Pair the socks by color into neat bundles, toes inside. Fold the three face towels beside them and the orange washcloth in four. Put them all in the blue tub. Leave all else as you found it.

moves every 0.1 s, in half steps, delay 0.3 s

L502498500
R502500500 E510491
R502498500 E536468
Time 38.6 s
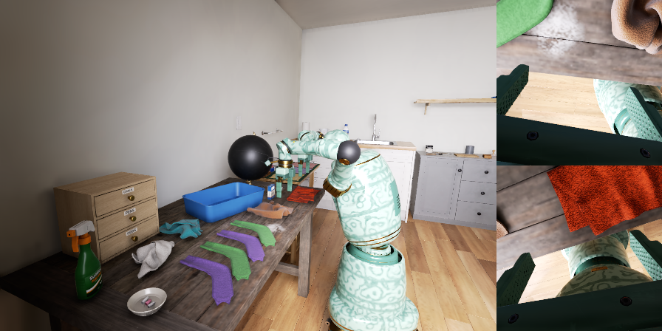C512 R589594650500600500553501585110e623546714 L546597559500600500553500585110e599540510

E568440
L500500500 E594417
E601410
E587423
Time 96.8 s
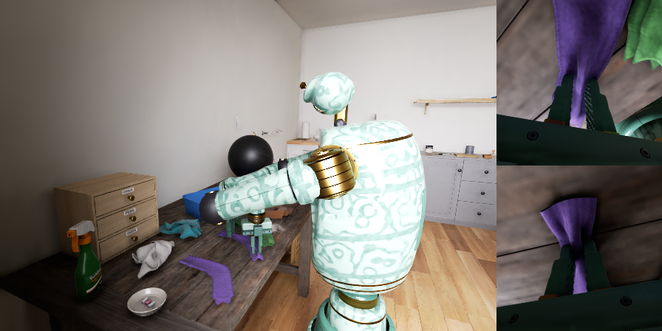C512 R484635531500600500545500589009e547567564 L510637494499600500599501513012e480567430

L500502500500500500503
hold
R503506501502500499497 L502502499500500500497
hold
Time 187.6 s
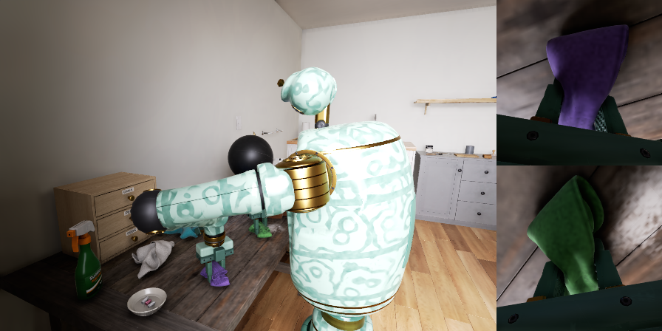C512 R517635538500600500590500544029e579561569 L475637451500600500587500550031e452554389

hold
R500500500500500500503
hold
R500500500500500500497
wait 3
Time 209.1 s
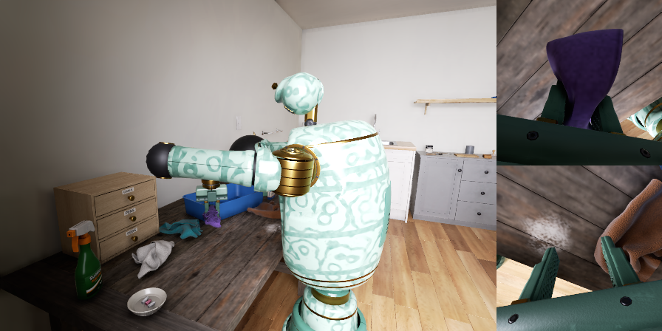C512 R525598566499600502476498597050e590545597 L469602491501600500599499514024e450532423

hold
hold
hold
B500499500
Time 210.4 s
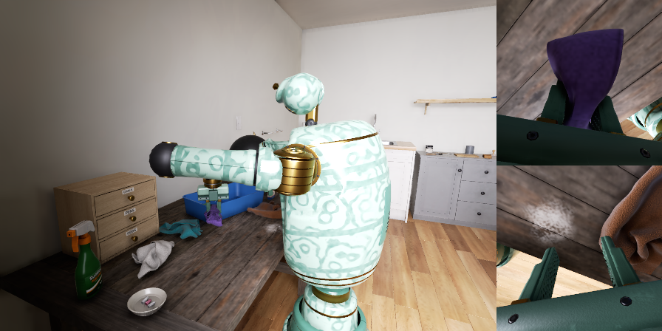C512 R528598568500600500477500597050e593545600 L470602494500600500599499514024e451532426

B500490500
B500489500
B500489500
B500490500
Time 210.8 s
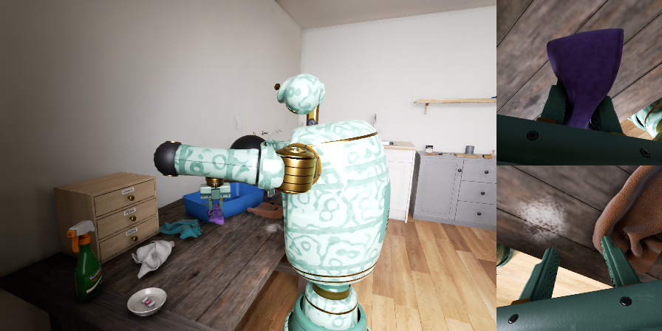C512 R530598572500600500477500597050e595545604 L472602498501600500599499514024e453532430

B500491500
B500492500
B500493500
B500494500
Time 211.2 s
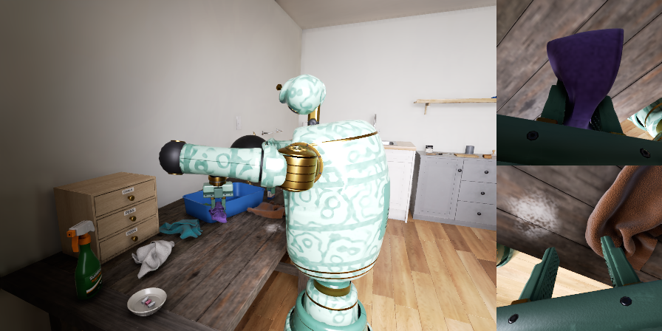C512 R532598576500600500477500597050e597545608 L474602502500600500599499514024e455532434

B500495500
B500496500
hold
hold
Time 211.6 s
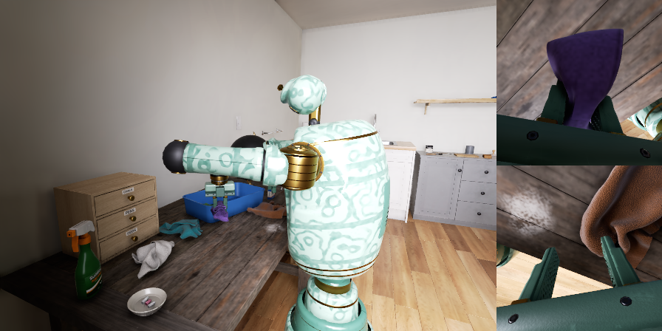C512 R533598579500600500477500597050e598545611 L475602504500600500599499514024e456532437

B500499500
B500498500
B500496500
B500495500
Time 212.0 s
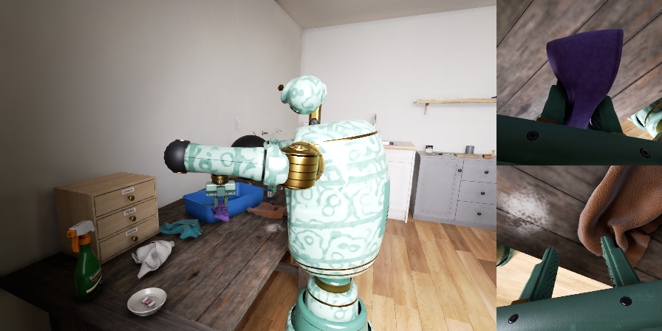C512 R534598579500600500477500597050e598545611 L475602505500600500599499514024e456532437

B500494500
B500493500
B501492500
B501491500
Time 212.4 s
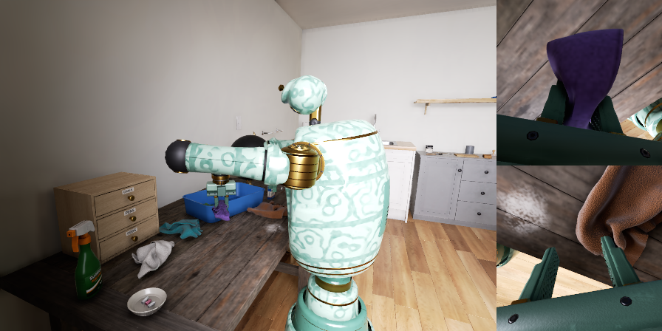C512 R535598581500600500477500597050e599545613 L476602507500600500599499514024e457532439

B500490500
B500490500
B500489500
B500489501
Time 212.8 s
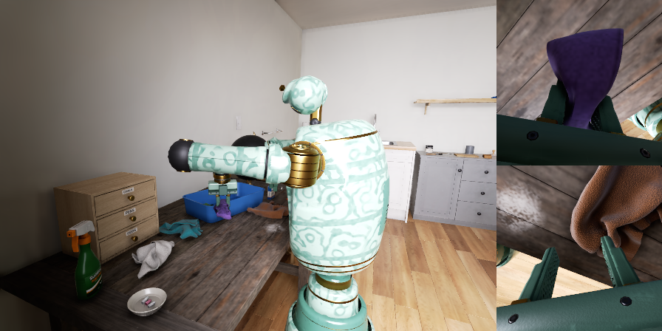C512 R536598584500600500477500597050e601545617 L477602510501600500599499514024e459532443

B500490501
B500491500
B500491500
B500492500
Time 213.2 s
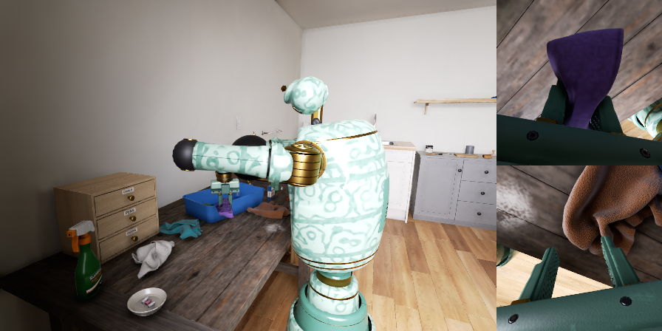C512 R538598589500600500477500597050e603545621 L480602514500600500599500514024e461532447

B500493500
B500494500
B500495500
hold
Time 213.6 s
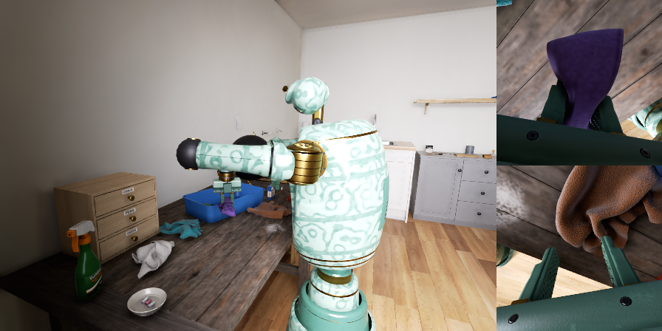C512 R539598592500600500477500597050e604545624 L481602518500600500599500514024e462532450

B500498500
hold
B500499500
B500498500
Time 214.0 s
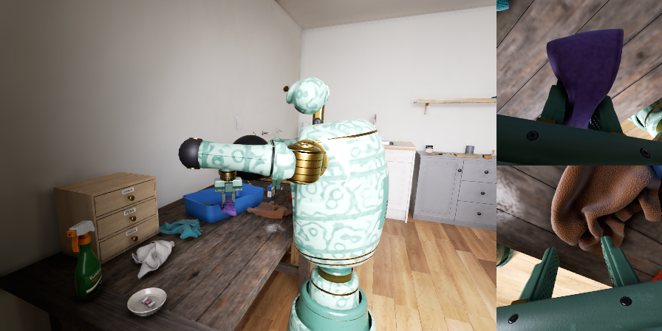C512 R540598594500600500477500597050e605545625 L482602519500600500599500514024e463532451

B500496500
B501495500
B501493500
B500492500
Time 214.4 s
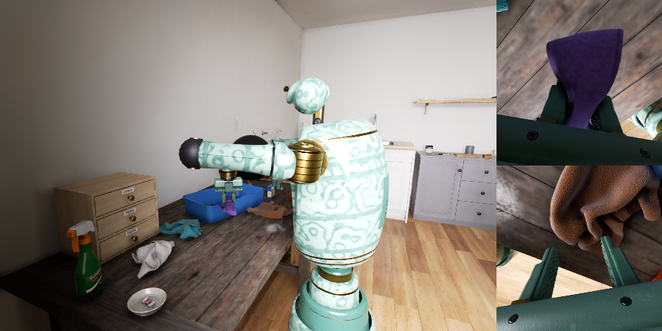C512 R540598594500600500477500597050e605545626 L482602520500600500599499514024e464532452

B500492500
B500491500
B500490500
B500490500
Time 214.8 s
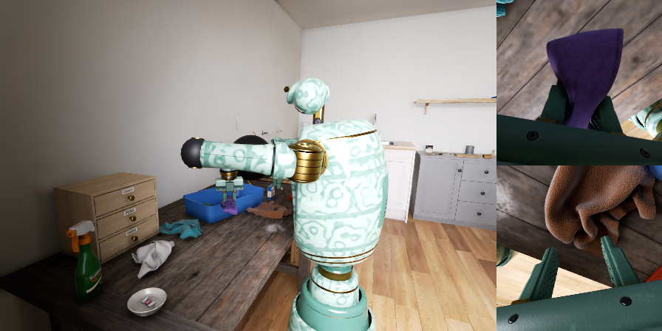C512 R542598597500600500477500597050e607545629 L483602523500600500599499514024e465532455

B500490500
B500489500
B500490500
B500491500
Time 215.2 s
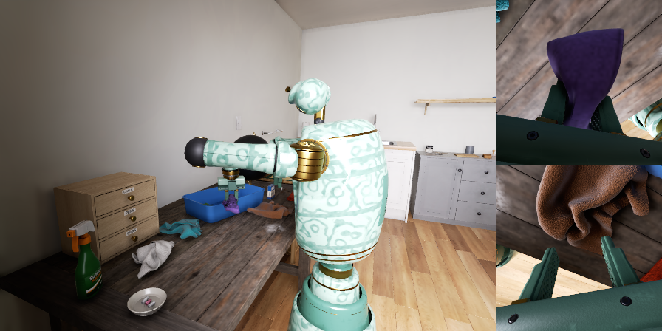C512 R544598601500600500477500597050e608545633 L485602527500600500599499514024e467532459

B500491500
B500492500
B500493500
B500494500
